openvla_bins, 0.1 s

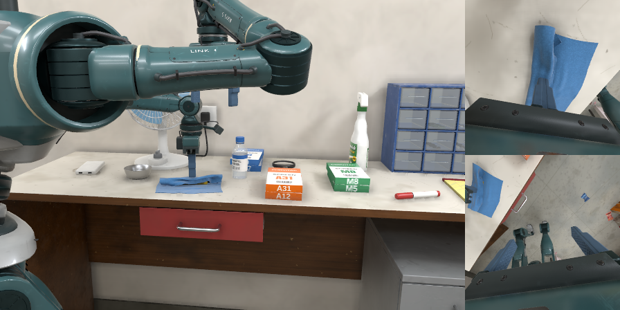R -42 -125 900, 0 98 22, 72 15 -67, 110. L -124 56 1247, 0 98 22, 5 22 -98, 0. Base. Camera 469, 1 -98 -22

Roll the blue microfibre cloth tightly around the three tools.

128 128 128 128 128 128 255 128 131 129 128 128 128 0 128 128 128
